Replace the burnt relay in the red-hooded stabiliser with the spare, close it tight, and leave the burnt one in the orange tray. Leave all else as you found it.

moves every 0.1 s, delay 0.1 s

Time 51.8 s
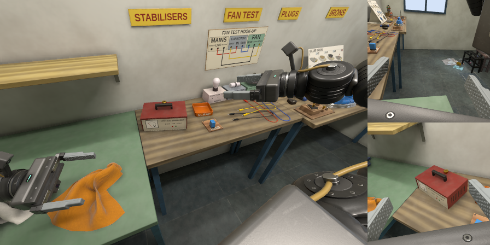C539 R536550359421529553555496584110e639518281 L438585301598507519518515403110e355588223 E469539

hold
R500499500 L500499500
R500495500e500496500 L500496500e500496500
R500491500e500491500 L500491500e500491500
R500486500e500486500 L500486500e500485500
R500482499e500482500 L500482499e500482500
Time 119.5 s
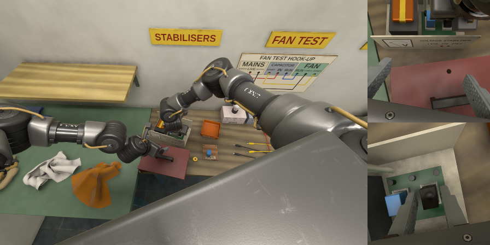C556 R493687359511594533595500468033e529580347 L466660331526582552582510444088e389572293 E478557

L494499528510517501460
L495499529510517501460e494497497
L496499529510518501460
L496499529509518501460
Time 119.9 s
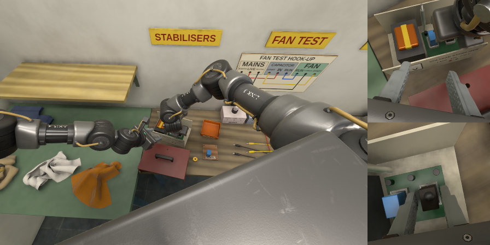C556 R493688359511594533595500468033e529581347 L464660342537575555567519428038e386571291 E478556

L496499528509518501469e494506494
R500500500 L495499528509517500500e496511494
L495500527510517500500
L497502525509515501500
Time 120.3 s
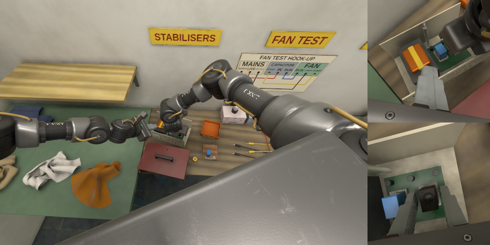C556 R493688359511594533595500468033e529581347 L462659353550569553548529417000e385574289 E478556

L501506523507513501500
L505513520505509501500
L509520516
L511524512501502500500
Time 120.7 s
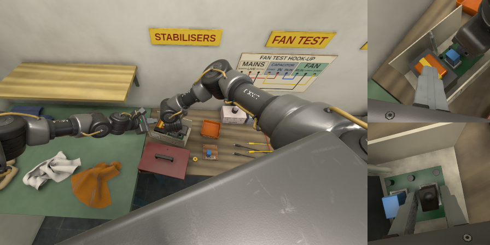C556 R493688359511594533595500468033e529581347 L462663362557565550533538414000e391578292 E478556

L511524511
L509522508
L507518506
L504512503
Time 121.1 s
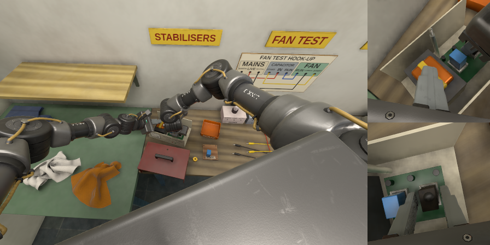C556 R493688359511594533595500468033e529581347 L466672366558565550532538413000e399586293 E478557

L502507501
L501504500
hold
hold
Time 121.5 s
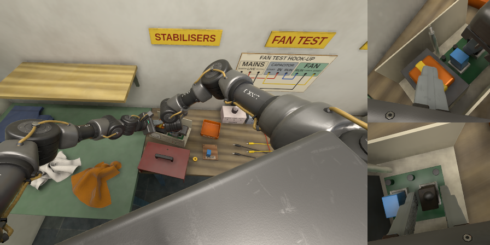C556 R493688359511594533595500468033e529581348 L467674367558564550533538414000e400587293 E478557

hold
hold
hold
R500501502
hold
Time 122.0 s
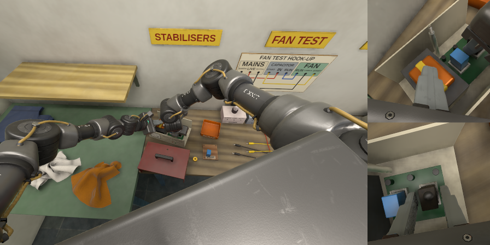C556 R493688359511594533595500468033e529581348 L467674367558564550533538414000e400587293 E478557

hold
hold
R500500500500500500467
hold
hold
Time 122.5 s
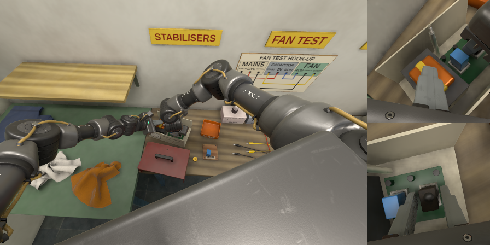C556 R493688359511594533595500468023e529581347 L467674367558564550533538414000e400587293 E478556

hold
R500500501
R500499501 L502505500
R500498501 L502506501
R500495500 L503508501
R500492500 L504510501
R499488499499500500500 L505511502
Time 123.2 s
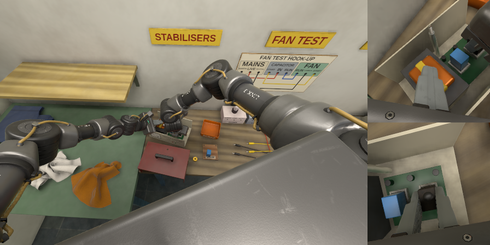C556 R494688359511594533595500468020e530581348 L467674367558564550533538414000e400587293 E478557

R499484499
R498478497 L505512502
R497476494e497481505
R498482492
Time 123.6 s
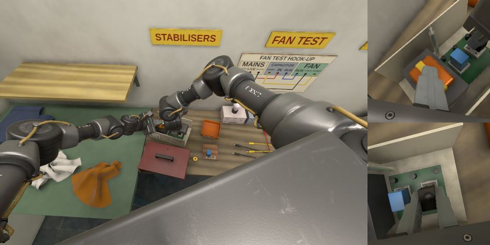C556 R493681358511594533595500468020e530576350 L467674368558564551533539414000e401588295 E478557

R498487492
R497490493
R498494494
R499498498 L504509501
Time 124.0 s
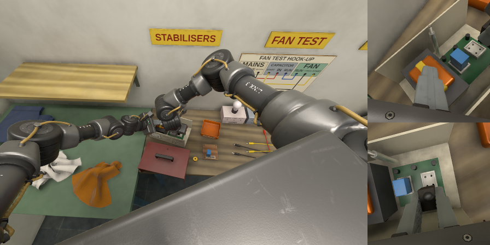C556 R492676354511594533595500468020e528573350 L467674368558564551533539414000e401588294 E478556

R500500501 L503507501
L502504501
L501502500
hold
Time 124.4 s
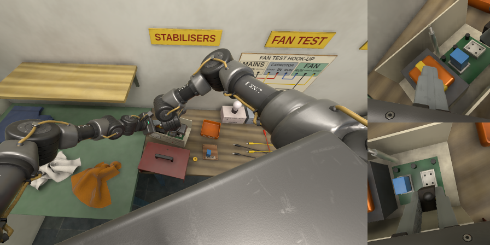C556 R491676353511594532595500468020e528573349 L467674367558564550533538413000e400587293 E478556

R500500500 L500502500
hold
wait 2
R499494500500499500500 L498497498
R500486500 L495491496
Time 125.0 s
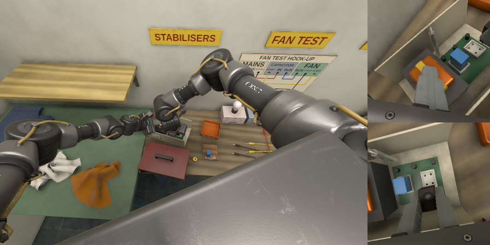C556 R491676353511594532595500468020e527573349 L466674366558564550533538413000e400587293 E478557

R504476502 L491480492
R511471503500499500500 L489472489500499500540
R523475506500498500500 L489470485499498500540
R535483510 L490473482498496500540
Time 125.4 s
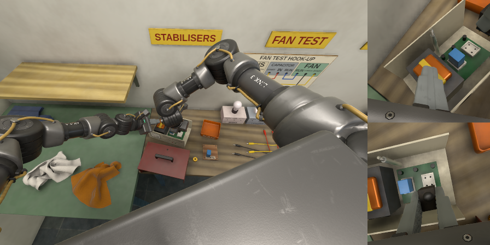C556 R496666354510594533595500470020e533565352 L463665363557565551534538414004e391579291 E478556

R545493514500498500500e543487511 L495481479495492499540
R550500516 L500488476493487499540
R551507516500498500500 L503494472491484499540e490492496
R550513515500498500500 L504496470491483499540
